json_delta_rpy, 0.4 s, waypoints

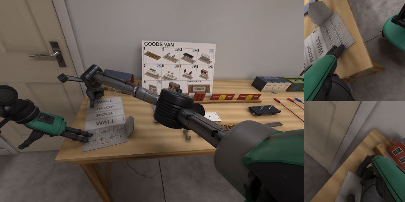R 705 -54 -1, -7 16 -98, 97 -22 -10, 29, tips 16 16 107, 16 78 108, 6 44 74, -10 40 66, -21 39 59. L 510 112 12, 7 31 -95, 17 93 32, 96, tips 17 30 115, 27 -150 88, 4 -165 85, -8 -30 78, -19 -32 73. Base. Camera 136 -44 435, 65 -43 -63, -50 -87 7

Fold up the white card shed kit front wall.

{"right": {"position": {"x": -2.9, "y": 0.0, "z": -3.4}, "rotation": {"roll": -0.4, "pitch": 0.4, "yaw": 0.5}, "grip": 0.30, "thumb": {"thumb_x": 0.1, "thumb_y": -1.5, "thumb_z": 0.4}, "index": {"index_x": -0.7, "index_y": -0.4, "index_z": 0.5}, "middle": {"middle_x": -0.3, "middle_y": 0.0, "middle_z": -0.1}, "ring": {"ring_x": -0.1, "ring_y": 0.2, "ring_z": 0.2}, "little": {"little_x": -0.3, "little_y": 0.0, "little_z": -0.1}}, "left": {"position": {"x": -0.1, "y": 2.0, "z": -9.7}, "rotation": {"roll": 3.9, "pitch": 0.0, "yaw": 0.2}, "thumb": {"thumb_x": 0.0, "thumb_y": 0.1, "thumb_z": 0.0}, "index": {"index_x": 1.0, "index_y": 11.5, "index_z": 14.0}, "middle": {"middle_x": -1.9, "middle_y": 9.7, "middle_z": 15.1}, "ring": {"ring_x": -1.0, "ring_y": 0.2, "ring_z": 0.7}, "little": {"little_x": 1.5, "little_y": -0.2, "little_z": -0.3}}, "base": {"forward": 0.2, "left": -0.1, "turn_left": 0.0}}
